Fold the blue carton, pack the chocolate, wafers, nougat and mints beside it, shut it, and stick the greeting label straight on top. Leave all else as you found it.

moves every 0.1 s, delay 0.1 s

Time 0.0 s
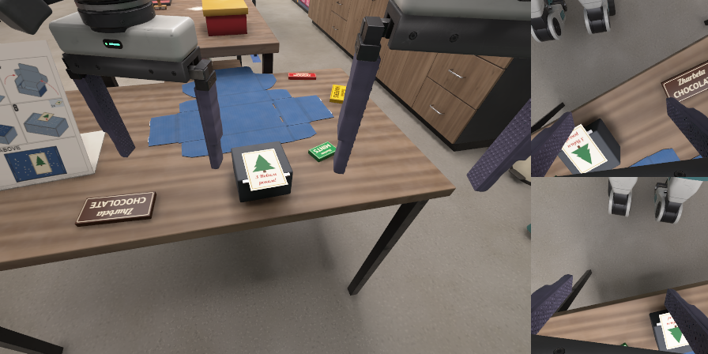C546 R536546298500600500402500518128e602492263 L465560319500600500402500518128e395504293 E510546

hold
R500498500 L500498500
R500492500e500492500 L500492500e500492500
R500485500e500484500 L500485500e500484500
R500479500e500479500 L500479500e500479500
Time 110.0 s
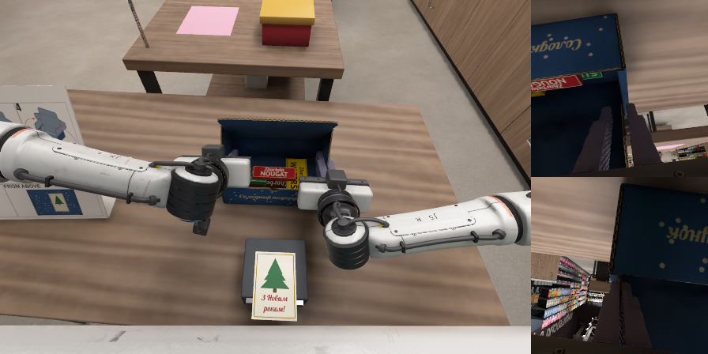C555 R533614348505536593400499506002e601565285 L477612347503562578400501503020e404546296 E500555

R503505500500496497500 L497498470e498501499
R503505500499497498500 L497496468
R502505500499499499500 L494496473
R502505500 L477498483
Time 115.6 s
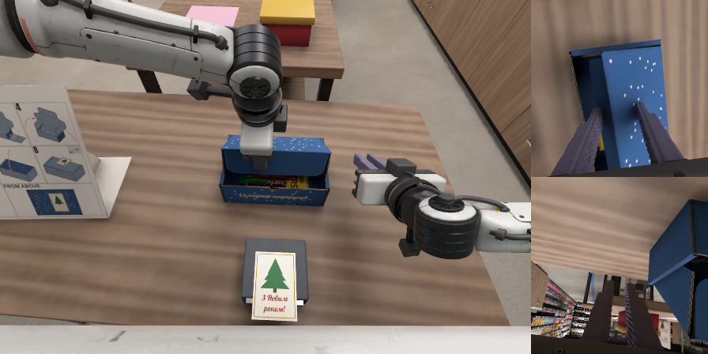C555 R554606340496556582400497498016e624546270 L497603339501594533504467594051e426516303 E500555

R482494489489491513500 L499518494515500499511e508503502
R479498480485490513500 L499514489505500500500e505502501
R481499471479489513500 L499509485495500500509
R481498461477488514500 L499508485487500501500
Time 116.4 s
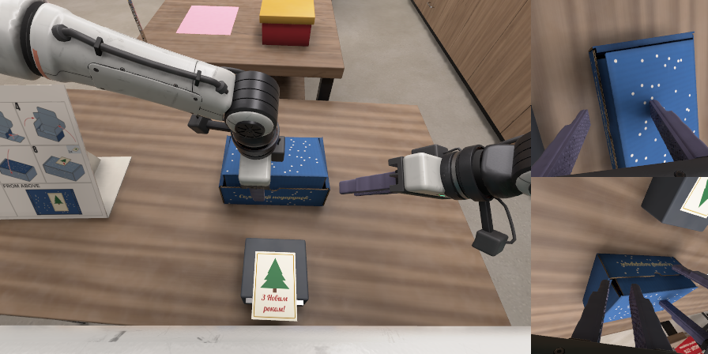C555 R538601313448578534415451482028e634533250 L496612329501597524504476597090e426518303 E500555

R478498433477487517500 L500510492481500501500
R479498426478487517500 L500509494486500501500
R481498424479488517500 L501506497492500500500
R488499449487492511500 L501504499
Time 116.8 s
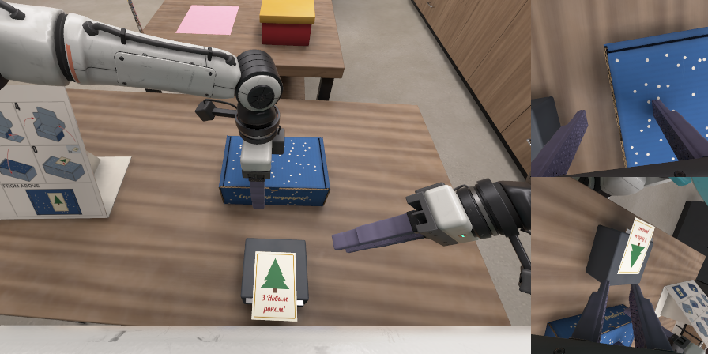C555 R528599280424564495436424490028e637535239 L496616327500600501504499600090e428525305 E500555

R495500481 L500499500
R499501496498499500500 L501480500e501486499
L502460501500499500460e499476497
L504457506501492500460e501477497
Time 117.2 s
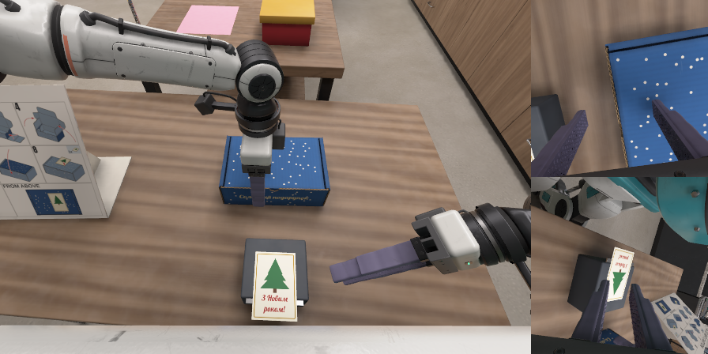C555 R527599275422561490439421492028e637535237 L496611327500600500504500600090e428524304 E500555

L505469512501484500460e505484498
L507481517503476499500
L509490518504471499460
L509494518504469498480
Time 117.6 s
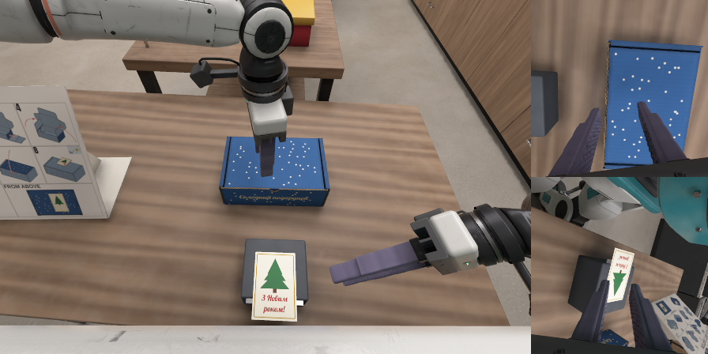C555 R527600275422562490439421492028e637535238 L499599332500600504476496597050e429516303 E500555

L509495520504469498500
L509496521504469498500e514494499
L510496521504469497500
L510495520505469496500
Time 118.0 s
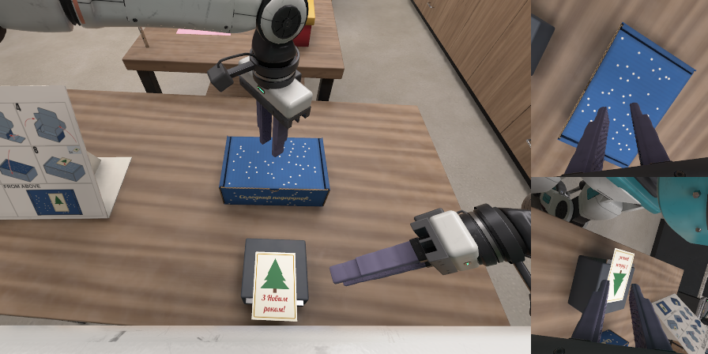C555 R527600275422562490439421492028e637535238 L503597341500600510434493575030e435514304 E500555

L509496520505469496500
L509496521504470495500
L510496520504470494500e514497499
L510495520504469494500
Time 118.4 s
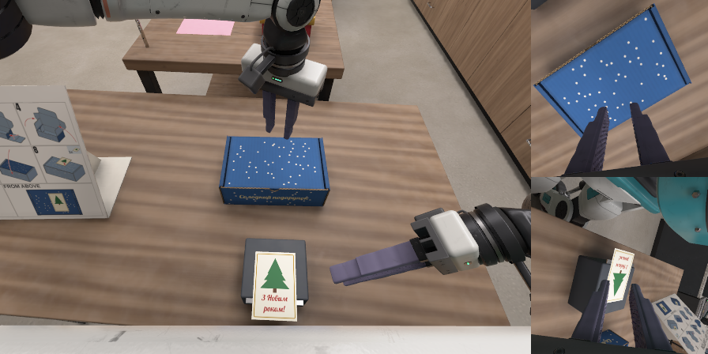C555 R527600275422562490439421492028e637535238 L507595350501599516407495537030e441514304 E500555

L509495519504471495500
L506498512503483497500
L502500504501494498500
hold
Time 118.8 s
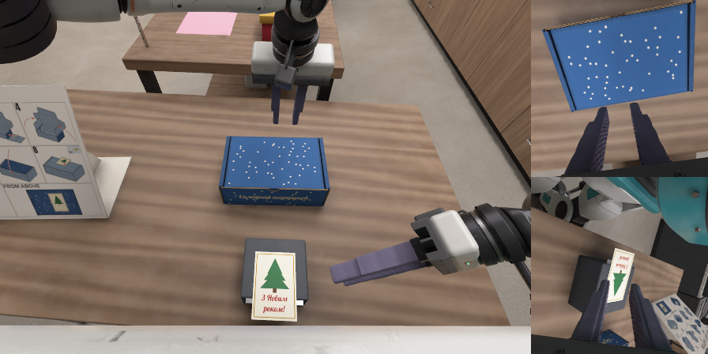C555 R527600275422562490439421492028e636535238 L510593356500598521400500504030e447514303 E500555

hold
hold
hold
R494510493499499509500
R488521487497499517500
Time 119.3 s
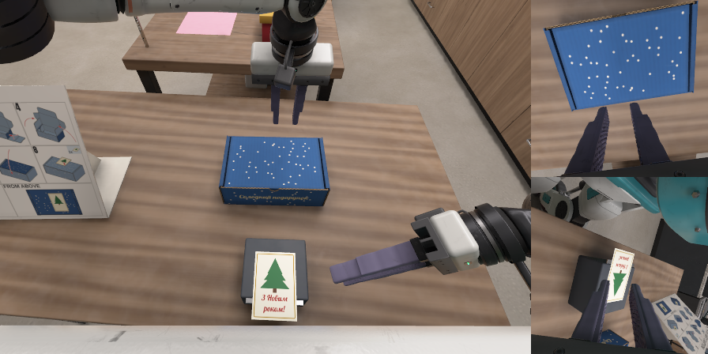C555 R527600275421560490440420492028e637536238 L510593356501598521400500504030e446514303 E500555

R488526486497500520500e497512516 L500500500
R489524487498501519500
R491518490499501515500
R492512493499501511500e495521507
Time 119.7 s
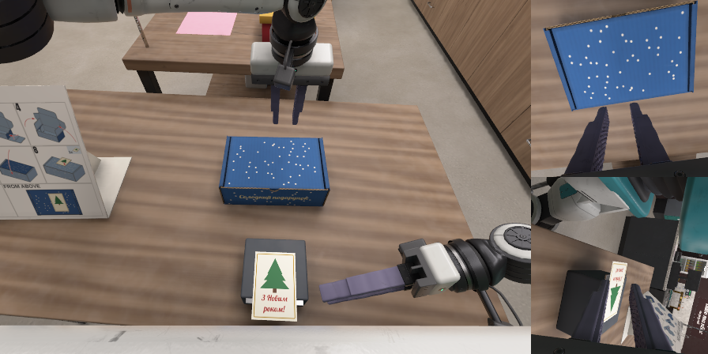C555 R522610269408538488463407495028e635540244 L510593356501598521400500504030e446514303 E500555

R493509495500500509500e496523500
R492509494500500509500e495527495
R483509494499500506500e493528498
R471510493e491529502
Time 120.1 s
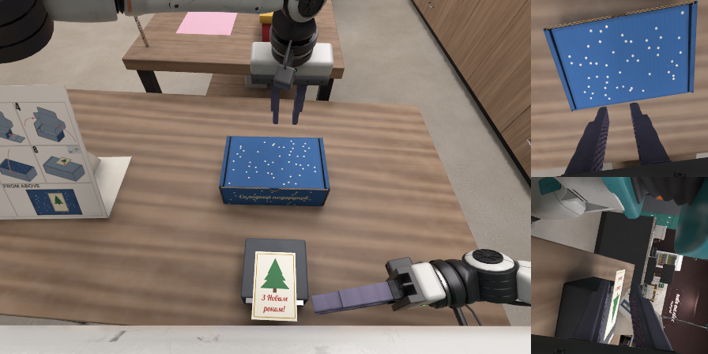C555 R519614267403523488478403497028e633551245 L510593356501598521400500504030e446514303 E500555

R470508494500501500500e491525503
R478504496500501500472e493518501
R488501498e496509500
hold
